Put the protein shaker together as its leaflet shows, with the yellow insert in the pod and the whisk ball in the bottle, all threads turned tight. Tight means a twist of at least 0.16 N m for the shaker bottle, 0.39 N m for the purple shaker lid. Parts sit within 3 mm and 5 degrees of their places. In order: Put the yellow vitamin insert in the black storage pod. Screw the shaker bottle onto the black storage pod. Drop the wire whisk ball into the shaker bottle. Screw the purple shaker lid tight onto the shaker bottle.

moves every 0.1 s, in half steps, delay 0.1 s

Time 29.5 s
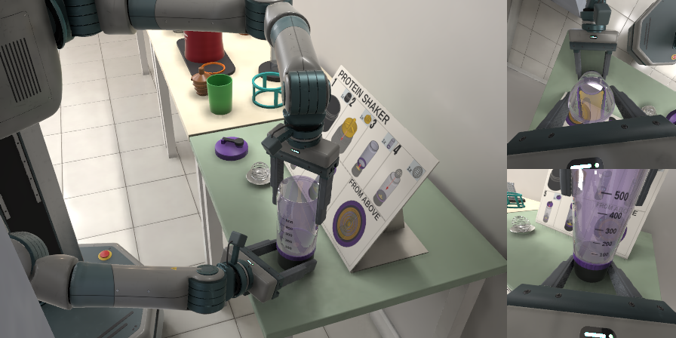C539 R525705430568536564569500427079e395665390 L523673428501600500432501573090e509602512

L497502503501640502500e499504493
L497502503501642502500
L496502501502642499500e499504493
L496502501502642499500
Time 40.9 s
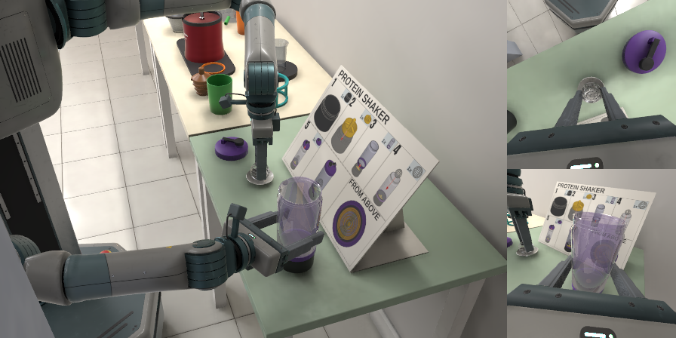C539 R527685431569530566569500427085e395661384 L505702497500600500494500600046e495610577

L500442484499492498500
L506438466500484500500
L513430440500470500500
L519416419500460500500
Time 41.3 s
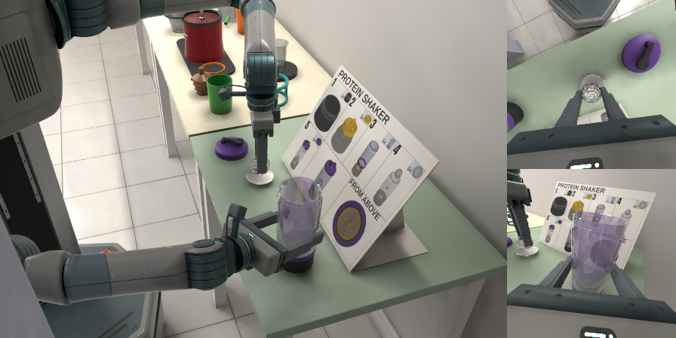C539 R527685431569530566569500427085e395662384 L506693494500600500489500599046e497608575

L522404404500454500500e542472413
L523396400500450500500
L523392400500450500500
L522390401500450500500
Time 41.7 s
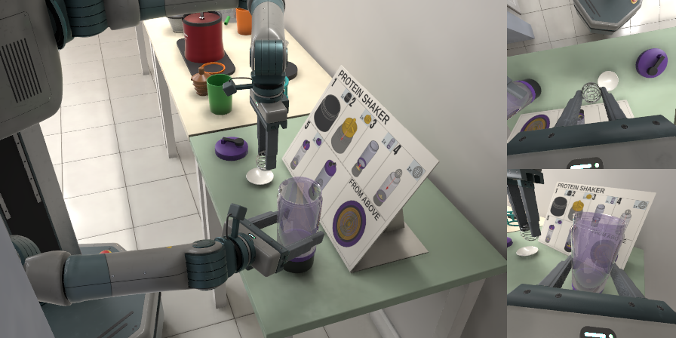C539 R527685431569530566569500427085e395662384 L510678479500600500464500593046e503603561

L523390400500450500500
L523392400500450500500
L525396393500450497500e520454387
L527404389500450497500e515452384
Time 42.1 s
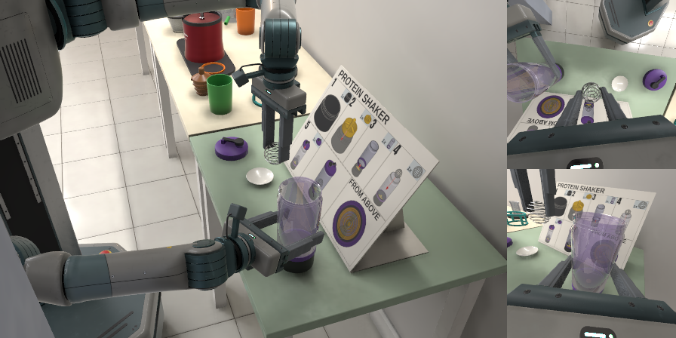C539 R527685431569530566569500427085e395662384 L515661462499600500439500579046e507596545

L527420379500450497500e509452370
L527436373499450498500
L527456373499452498500
L525474386499458498500
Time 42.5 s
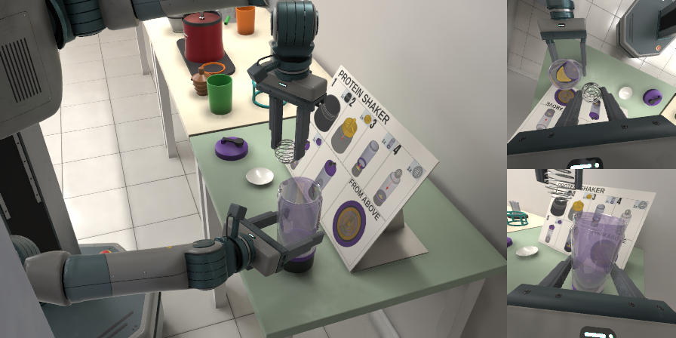C539 R527685431569530566569500427085e395662384 L520648443500600500419499559046e508589524

L518498415499468498500
L509520445499480498500
L504542473499490498500
L499556490
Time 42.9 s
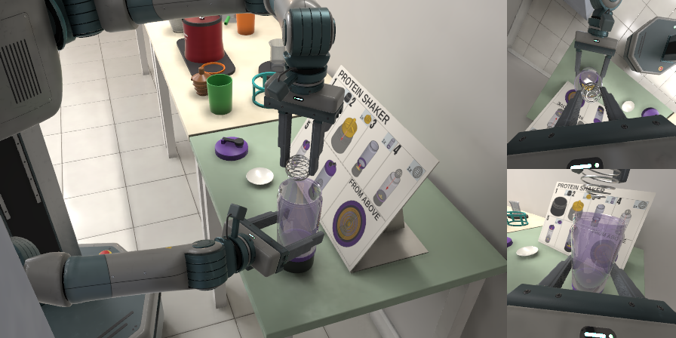C539 R527685431569530566569500427085e395662384 L523648429500600500410500543046e508590512

L499550498
L497534500
L497516500
hold
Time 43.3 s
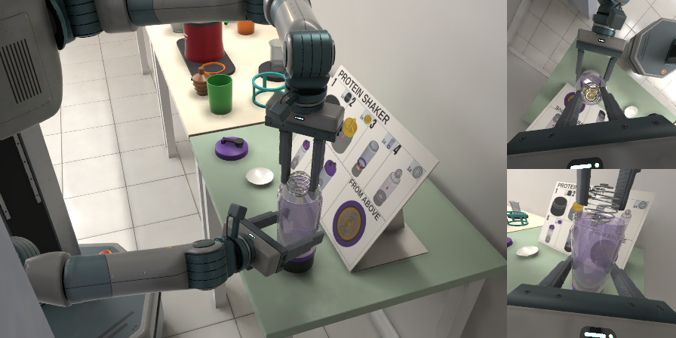C539 R527685431569530566569500427085e395662384 L523656428500600500410500543046e508594512

hold
hold
L498500501
L501504502
L501512502e499500496
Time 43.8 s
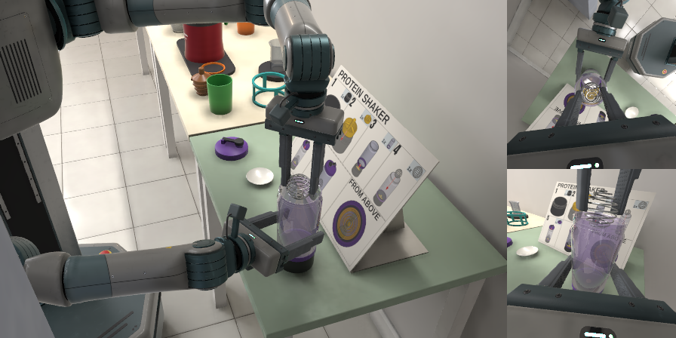C539 R527685431569530566569500427085e395662384 L523657428500600500410500543046e508594512

L498520501e501508494
L497524500e501512494
L497526500e501514494
L497528500e501518494
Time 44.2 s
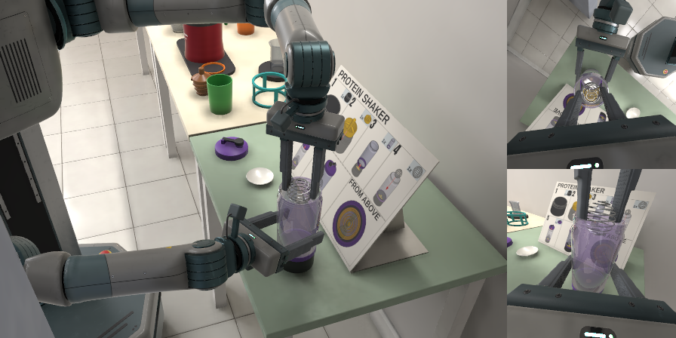C539 R527685431569530566569500427085e395661384 L524661428500600500410500543046e508595512

L496530501e501518494
L496528501
L497528500
L497522500
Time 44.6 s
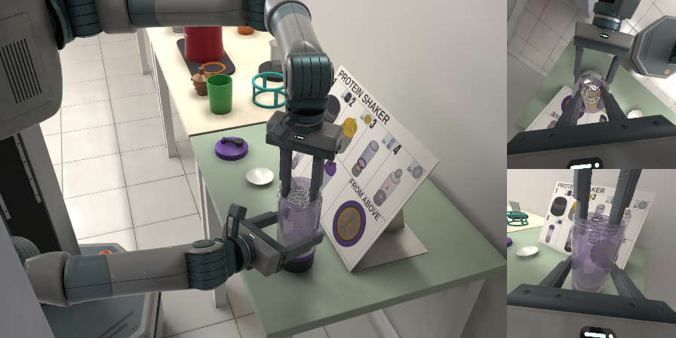C539 R527685431569530566569500427085e395662384 L524666428500600500410500543046e508597512

L497516500
L497508500
L497502500500500500510
L497498500500500500503
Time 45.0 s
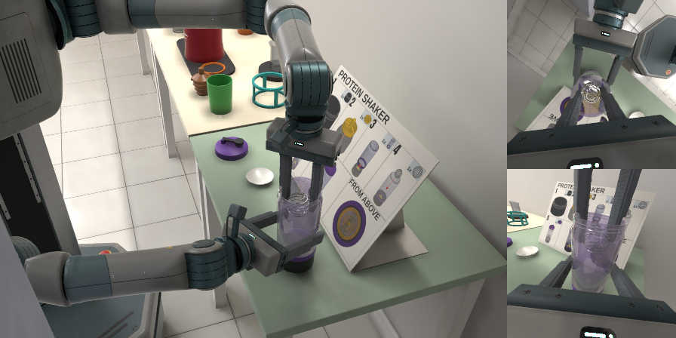C539 R527685431569530566569500428085e395662384 L524668428500600500410500543052e508599512

L496498501
hold
hold
hold
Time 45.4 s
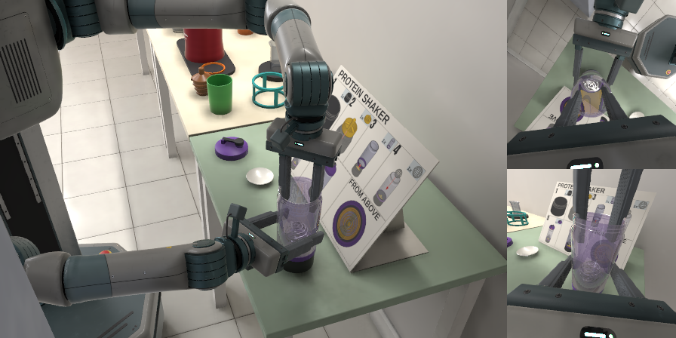C539 R527685431569530566569500428085e395662384 L524668428500600500410500543049e509599512

L497498500500500500489
hold
hold
hold
L497484500
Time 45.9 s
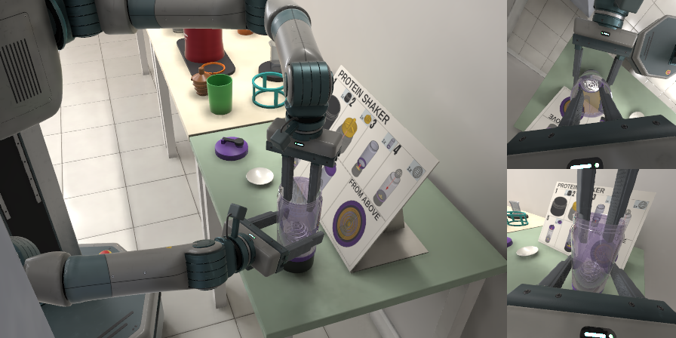C539 R527685431569530566569500427085e395662384 L524669428500600500410500543038e508599512

L497462500
L497434500
L496410501
L494410508500496500500
